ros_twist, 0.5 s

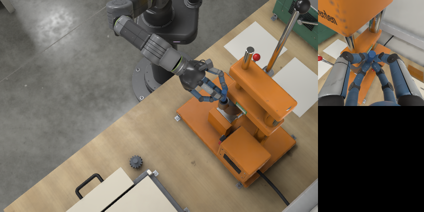R 599 284 386, 29 80 -52, 66 -56 -50, 18, tips 0 -20 146, 16 4 145, 0 14 143, -14 0 143. Camera 1072 209 1496, -35 -10 -93, -9 99 -7

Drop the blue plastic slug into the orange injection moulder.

twist: {linear: {x: 0.000, y: 0.001, z: -0.040}, angular: {x: 0.00, y: 0.00, z: 0.00}}
gripper: {position: 0.015}
thumb: {thumb_x: 0.000, thumb_y: 0.000, thumb_z: 0.000}
index: {index_x: 0.000, index_y: 0.000, index_z: 0.000}
middle: {middle_x: 0.000, middle_y: 0.000, middle_z: 0.000}
ring: {ring_x: 0.000, ring_y: 0.000, ring_z: 0.000}
